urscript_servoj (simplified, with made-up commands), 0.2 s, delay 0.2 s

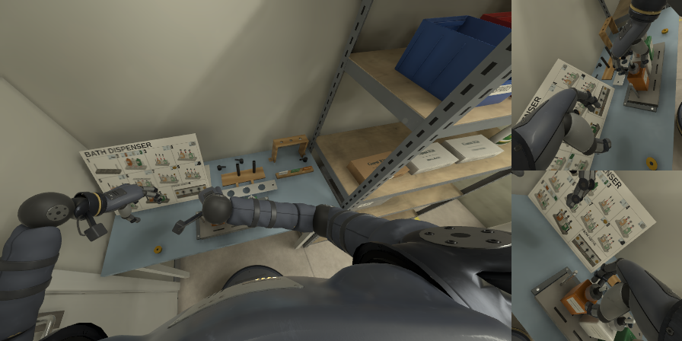R joints 29 8 -70 109 0 -89 55, 398 84 142, 0 -1 -100, 95 32 0, 37, tips 15 20 124, 24 73 126, 7 72 125, -10 42 58, -22 41 53. L joints -4 44 5 125 63 -79 -21, 410 275 216, 0 0 -100, -71 71 -1, 62, tips 15 -8 125, 24 -85 125, 6 -85 125, -10 -40 66, -21 -39 60. Torso joints 897. Base. Camera 120 -16 738, 56 -13 -82, -23 -97 0
right: servoj([0.4976, 0.1419, -1.2226, 1.9034, -0.0069, -1.5524, 0.9531])
right: rq_move(157)
right: set_thumb([0.015, 0.020, 0.124])
right: set_index([0.024, 0.073, 0.126])
right: set_middle([0.007, 0.072, 0.125])
right: set_ring([-0.010, 0.042, 0.058])
right: set_little([-0.022, 0.041, 0.053])
left: servoj([-0.0741, 0.7634, 0.0817, 2.1771, 1.0961, -1.3721, -0.3708])
left: rq_move(91)
left: set_thumb([0.015, -0.008, 0.125])
left: set_index([0.024, -0.085, 0.125])
left: set_middle([0.006, -0.085, 0.125])
left: set_ring([-0.010, -0.040, 0.066])
left: set_little([-0.021, -0.039, 0.060])
set_torso([0.897])
set_base([0.000, 0.000, 0.0000])

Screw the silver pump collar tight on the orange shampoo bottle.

right: servoj([0.7280, 0.3324, -1.2824, 1.8541, 0.6798, -1.0946, 0.1949])
right: rq_move(153)
right: set_thumb([0.016, 0.020, 0.124])
right: set_index([0.023, 0.073, 0.126])
right: set_middle([0.007, 0.073, 0.125])
right: set_ring([-0.010, 0.041, 0.064])
right: set_little([-0.022, 0.040, 0.058])
left: servoj([-0.0734, 0.7632, 0.0806, 2.1758, 1.0955, -1.3720, -0.3712])
left: rq_move(92)
left: set_thumb([0.015, -0.009, 0.125])
left: set_index([0.024, -0.086, 0.125])
